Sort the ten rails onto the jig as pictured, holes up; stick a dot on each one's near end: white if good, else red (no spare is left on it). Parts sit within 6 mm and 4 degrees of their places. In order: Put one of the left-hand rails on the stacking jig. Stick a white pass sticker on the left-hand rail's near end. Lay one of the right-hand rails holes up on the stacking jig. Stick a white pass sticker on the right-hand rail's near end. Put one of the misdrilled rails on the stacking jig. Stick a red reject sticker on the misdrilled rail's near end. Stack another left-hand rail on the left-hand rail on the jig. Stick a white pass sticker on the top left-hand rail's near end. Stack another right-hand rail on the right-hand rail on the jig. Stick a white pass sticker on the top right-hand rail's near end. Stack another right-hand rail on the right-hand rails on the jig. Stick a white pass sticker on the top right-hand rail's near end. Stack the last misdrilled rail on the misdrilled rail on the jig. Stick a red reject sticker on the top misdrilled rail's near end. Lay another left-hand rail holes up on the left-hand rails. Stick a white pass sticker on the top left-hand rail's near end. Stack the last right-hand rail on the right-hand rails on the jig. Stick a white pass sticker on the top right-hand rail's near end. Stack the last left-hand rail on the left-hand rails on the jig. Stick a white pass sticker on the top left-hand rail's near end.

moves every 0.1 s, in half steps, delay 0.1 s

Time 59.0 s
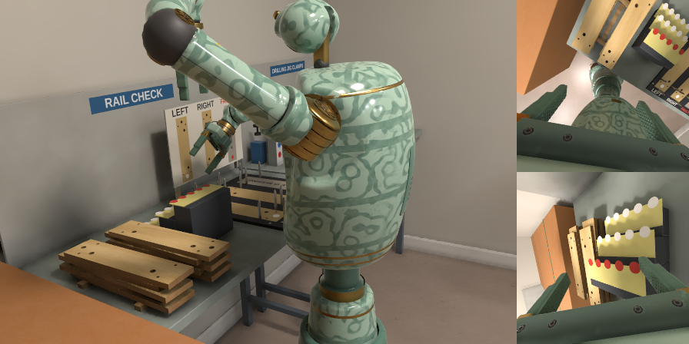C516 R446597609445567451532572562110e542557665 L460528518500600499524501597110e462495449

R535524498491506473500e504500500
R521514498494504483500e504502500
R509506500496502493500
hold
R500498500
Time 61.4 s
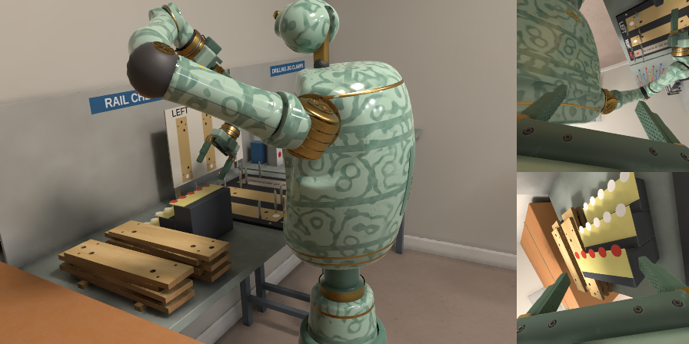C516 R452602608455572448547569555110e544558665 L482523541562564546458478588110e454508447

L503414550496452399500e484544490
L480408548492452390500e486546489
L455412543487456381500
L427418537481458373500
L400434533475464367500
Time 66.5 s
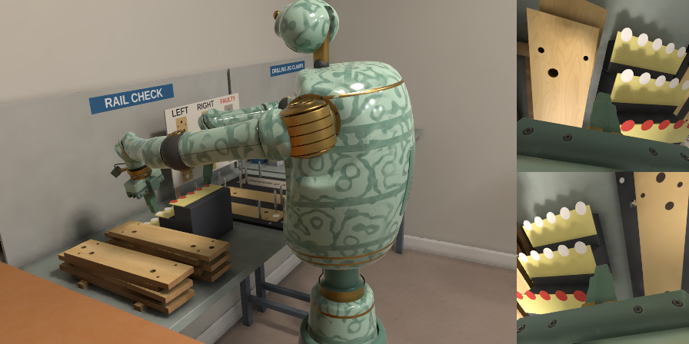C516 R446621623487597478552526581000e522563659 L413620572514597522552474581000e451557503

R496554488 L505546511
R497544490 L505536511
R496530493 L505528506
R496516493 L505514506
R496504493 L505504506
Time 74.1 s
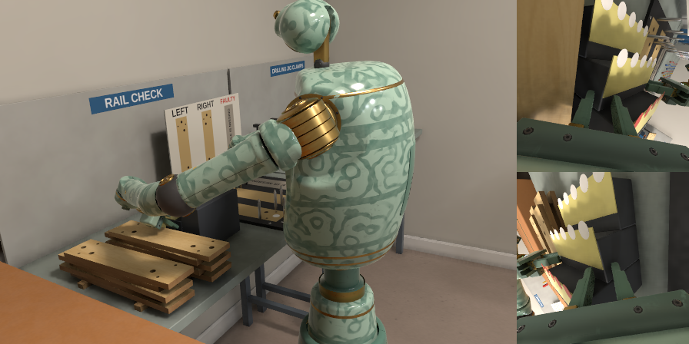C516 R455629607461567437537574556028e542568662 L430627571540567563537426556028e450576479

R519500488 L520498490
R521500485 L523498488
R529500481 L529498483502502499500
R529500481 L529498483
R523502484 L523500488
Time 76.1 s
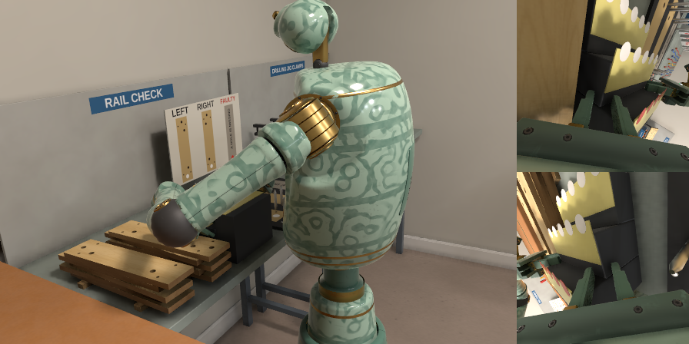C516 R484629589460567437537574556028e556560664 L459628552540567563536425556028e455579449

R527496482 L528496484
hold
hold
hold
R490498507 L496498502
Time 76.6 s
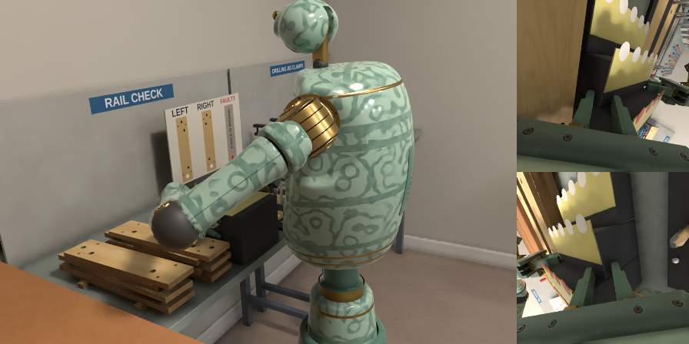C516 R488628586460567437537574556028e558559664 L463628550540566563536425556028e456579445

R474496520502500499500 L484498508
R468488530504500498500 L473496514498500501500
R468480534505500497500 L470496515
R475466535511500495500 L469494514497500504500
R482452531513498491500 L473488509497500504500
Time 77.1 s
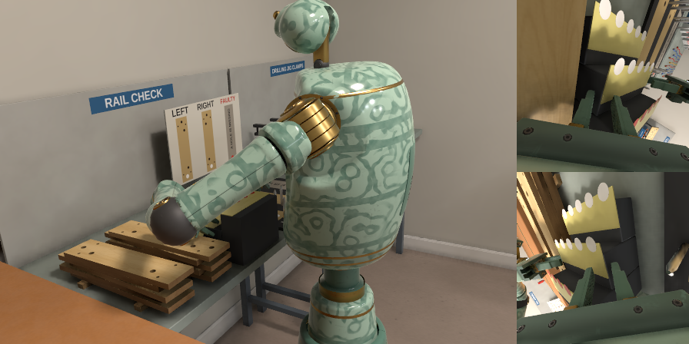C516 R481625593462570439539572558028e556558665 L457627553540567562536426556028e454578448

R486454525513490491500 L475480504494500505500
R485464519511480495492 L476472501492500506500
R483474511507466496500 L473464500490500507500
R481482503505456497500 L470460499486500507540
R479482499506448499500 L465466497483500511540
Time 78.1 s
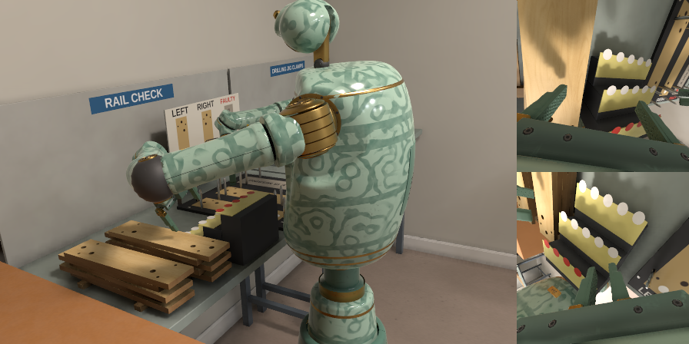C516 R471611599509581442488559580020e534562662 L438614553525588540548453574110e445560460

R483498502502444499500 L444488495468498521500
R486508498499446498500 L448488495470500520500
R490522494494446496500 L454488494473500518500
R495532491490446494500 L460488496476498514500
R498534492490452489500 L466490495479498513500
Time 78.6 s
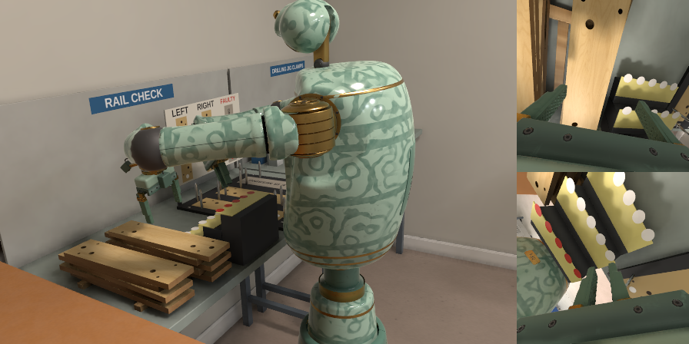C516 R467613599539579452450562561020e514565654 L424612551508599513552485584110e442548474

R498532492493460490500 L471492497483500511500
R501526493494468492500 L479494497488500508500
R502520495497478495500 L486494498492500506500
R501510497499488498500 L493496499496500504500
hold
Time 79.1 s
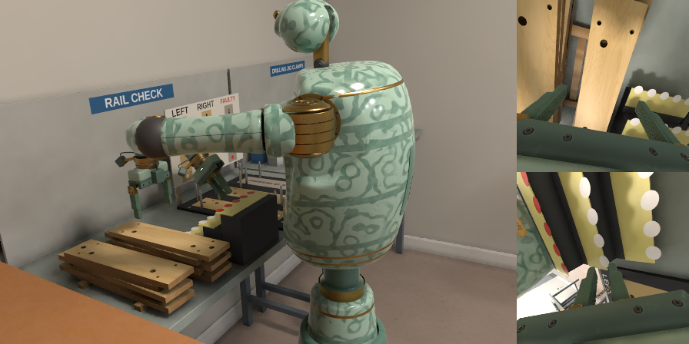C516 R466621597558572463440569539020e501569644 L417610551500600501553499585110e443544483

hold
hold
hold
R505510497498500496500 L515522490
R510518493496500493500 L529546481
R512520492495500491500 L534564478
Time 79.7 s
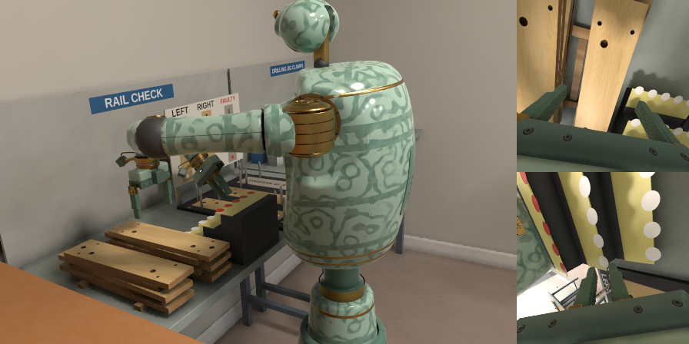C516 R467622597559571463440570539020e501569643 L418612550499600501553500585110e443545482

R512518492495500494500 L529574478
R512516492 L519570488
R512512492499500498500 L507554496
R511504495 L502534499
R509498495 L502516499
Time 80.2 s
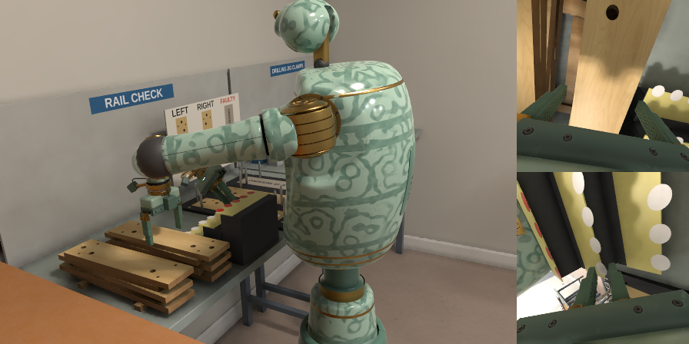C516 R470627595563567460443574536020e501573642 L424629546500600501553499585110e443555478

R505492497 L502504499
R504488498
R504486498
R504488498
hold
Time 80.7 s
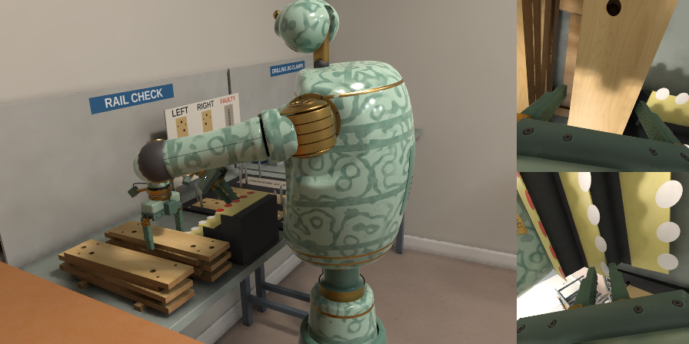C516 R471625594563567461443574536020e502572643 L424632546500600501553499585110e444556479

hold
R500498500500500500480 L500500500500500500460
L500500500500500500460
L502498499500500500460
R502500499 L502498499500500500490
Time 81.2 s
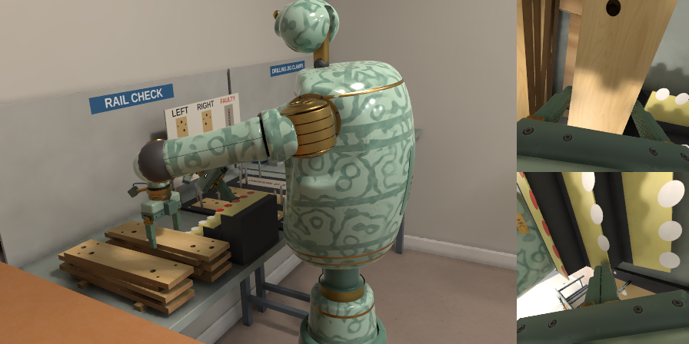C516 R471624594563567460444574536000e502572643 L424632546500600501553499585090e444556479

L502498499500500500490
L500498500500500500490
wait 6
L502498499
hold
hold
R500486500505500509500 L502474499
R498474501511500517500 L502450499
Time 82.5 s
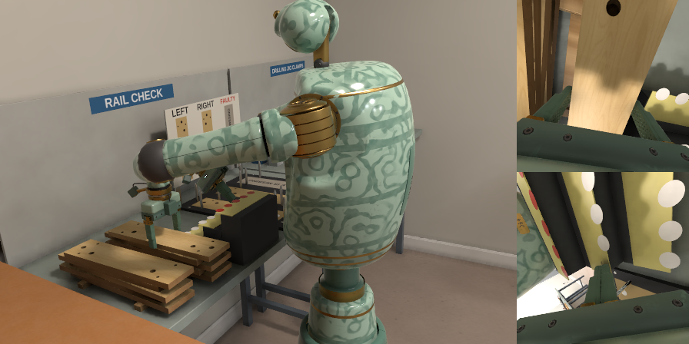C516 R471624594562568461443574536000e502572643 L424631546500600501553499585090e444556479

R496466502513504521500 L503428501
R495468503513510518500 L503416501
R488476504512522514500 L501414502500506500500
R484484504507536510500 L500424504500514500500
R480486505506548508500 L500450509500528500500
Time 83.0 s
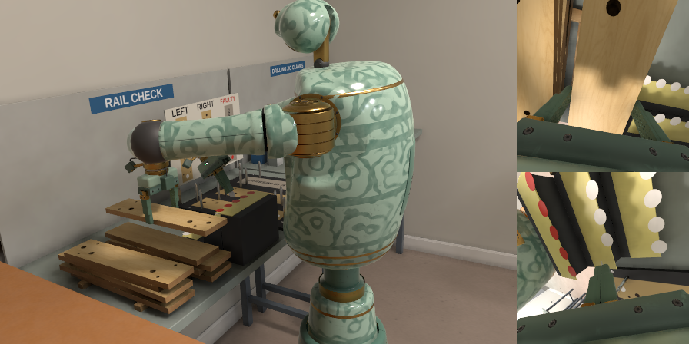C516 R469616595546581463438559552000e507567649 L424612546500600501555499583090e442545476

R479484508509554509500e537500524 L503472514500542500500
R478484509511556508500 L502488517500554500500
R478484509510556506500 L501496520500564500500
R477484512512556505500 L504498521500572500500
R481486516513556504500 L503496523501574502500
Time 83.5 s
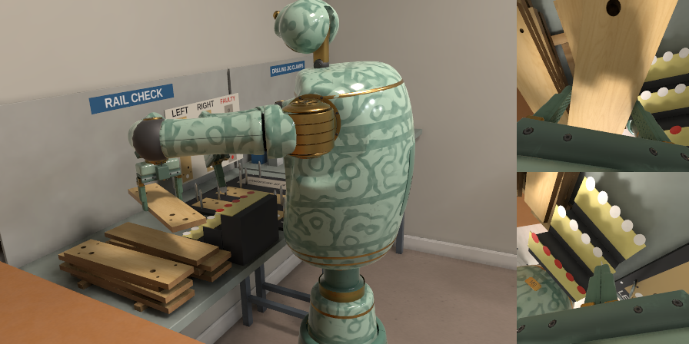C516 R463612597518587455470549582000e516565655 L425607550500600501589499546090e442545479

R490492530515554504500 L505498522500574500500
R503498546519554502500 L502498521500574500500
R518508563522552500500 L503498523500576500500
R529514575523548497500 L503496523501574502500
R532516571522542495500 L505496522501574502500
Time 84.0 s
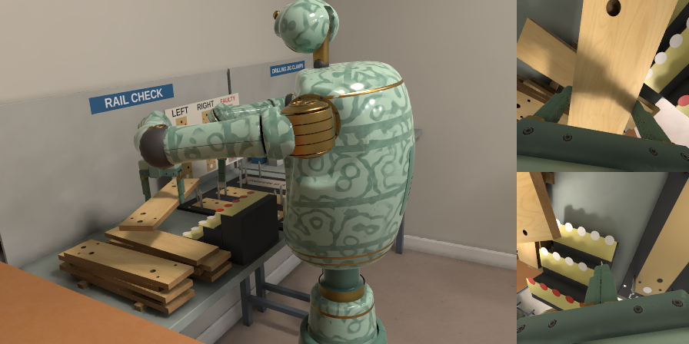C516 R463612610496595468515532594000e527560661 L425607557500600500597500475090e444550486

R529512562520534495500 L504496521500574500500
R523510546515524495500 L502498521500574500500
R517508534510518497500 L502498521501576502500
R509504518505510497500 L502498521500576500500
L503496523500574500500
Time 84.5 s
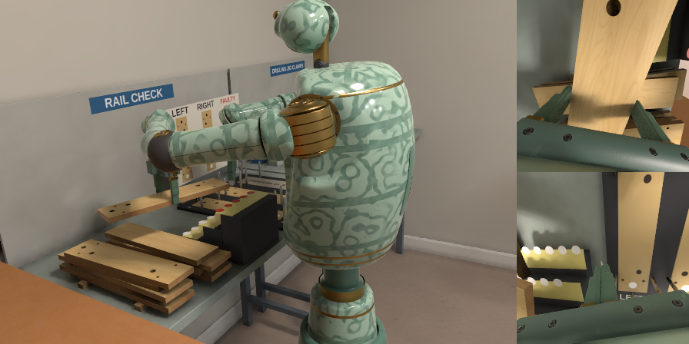C516 R469616623493598483540518590000e537556664 L426607563500600501555501416090e446555492

L504496521501572502500
L504498521501570502500
L502496517500562500500
R502498499 L503496514500552500500
L501498511500538500500
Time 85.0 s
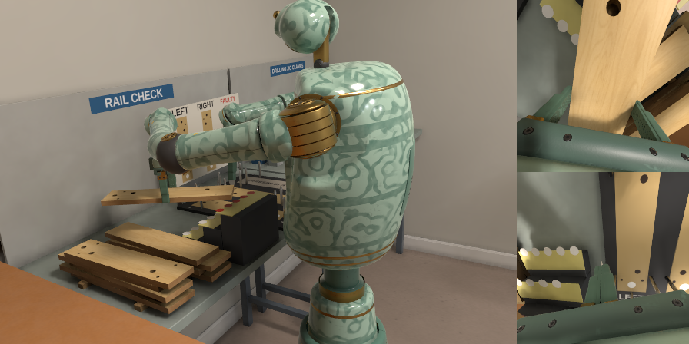C516 R469616623494598484540517590000e537556664 L426606568500600501492501400090e449558499

L502498508500526500500
L502496504500514500500
hold
hold
hold
hold
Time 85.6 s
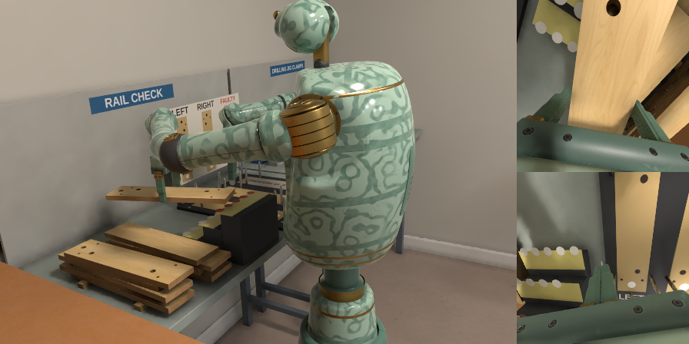C516 R469616623494598484540517590000e537556664 L426607570500600500475500403090e450558501

hold
R502498499
hold
R502498499
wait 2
B500498498
B499492491
B497484482
B495475473
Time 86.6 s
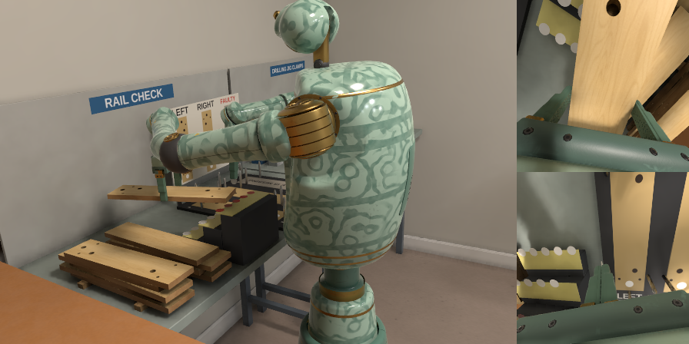C516 R471615626494599484542517589000e539556666 L427607574500600501474501404090e450558503

B493468466
B492463460
B491460456
B491459454
B491459455
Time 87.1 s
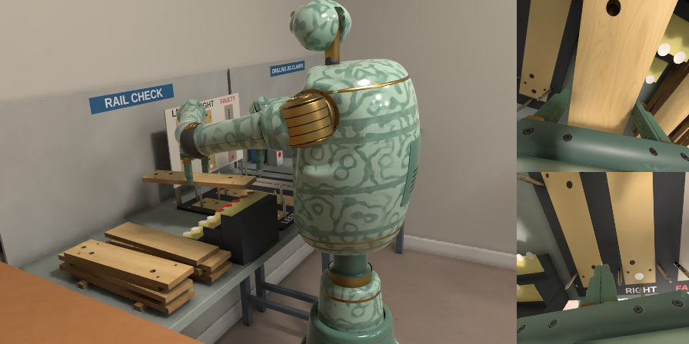C516 R496615654491598485554517582000e566556681 L445607608500600500460501408090e456558533

B491461457
B492465462
B494471468
B496479476
B498487486
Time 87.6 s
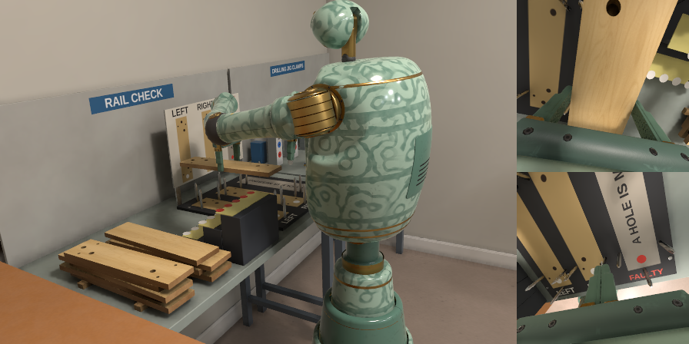C516 R525616677489598486566518573000e600556694 L468606639500600500447500415090e468558564

L497498495502500499500 B499495495
hold
hold
hold
L504496503
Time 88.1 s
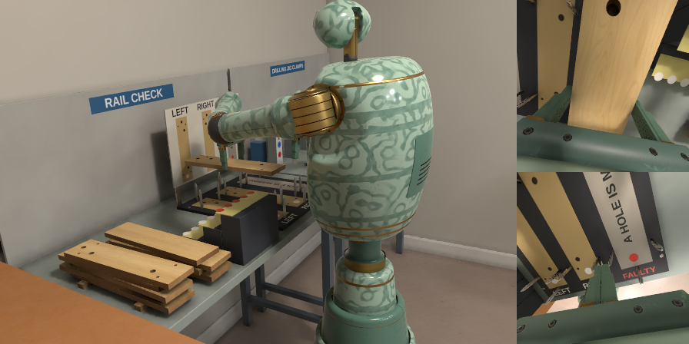C516 R527615678489598487567517572000e605556696 L470607641500600501446501416090e470559569

hold
hold
R500498496 L501500497
R495500487499504503500 L504522498
R492502475496508504500 L504546498
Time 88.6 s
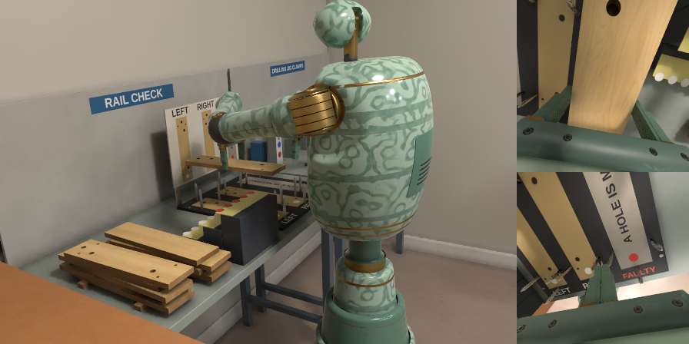C516 R527615678489598487567518572000e605556696 L470607642500600501446501416090e470559569

R487504462492510506500 L504568496
R482504451491512509500 L504578496
R477504440490516512500 L504578496
R476504434488518513500 L504572498
R474506430489518514500 L502570499
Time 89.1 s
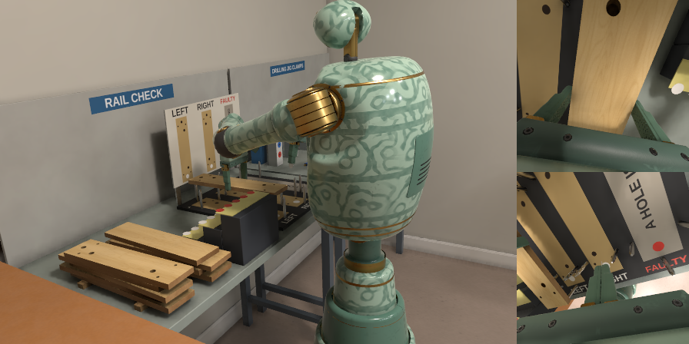C516 R522617666479596481573528562000e604558696 L471627641500600501446501416090e474569568

R474506435489518514500 L500568500
R478504444491516513500 L500562500
R483502453492514511500 L501552497
R487502462493510508500 L502538499
R491500473496506506500 L500526500
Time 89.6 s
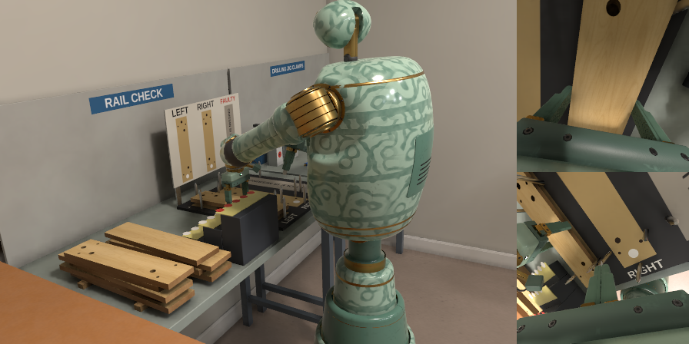C516 R516618650465591477578541547000e600564695 L471645642500600501446501416090e480577570

R495500487 L500512500
hold
L501498497
hold
hold
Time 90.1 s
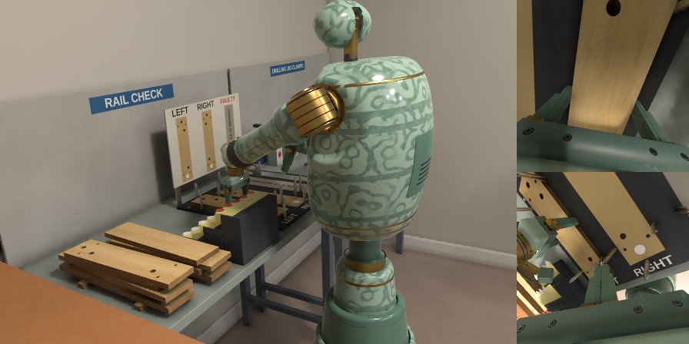C516 R515618648463590477578544545000e599565694 L471647642500600501446501416090e482578571

R498498496 L500500500500500500519
R498500492
R497502490
R495502487 L502496499
R489502470 L502476499
